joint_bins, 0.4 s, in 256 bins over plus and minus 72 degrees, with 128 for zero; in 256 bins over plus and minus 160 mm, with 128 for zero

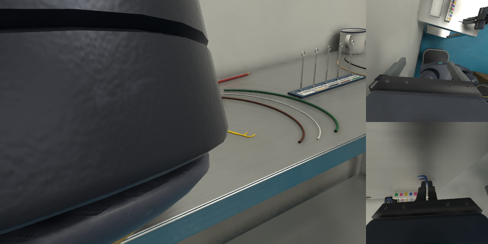R joints 39 65 54 93 -33 44 110, 510 -67 816, 1 70 -71, -100 2 0, 5. L joints 41 -27 48 99 -1 92 3, 289 193 1176, 17 0 -99, 0 -100 0, 110. Torso joints 465. Camera 290 -514 1089, 58 72 -39, 76 -65 -6

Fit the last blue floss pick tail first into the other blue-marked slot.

124 120 129 133 125 124 128 0 128 128 128 128 128 128 128 255 128
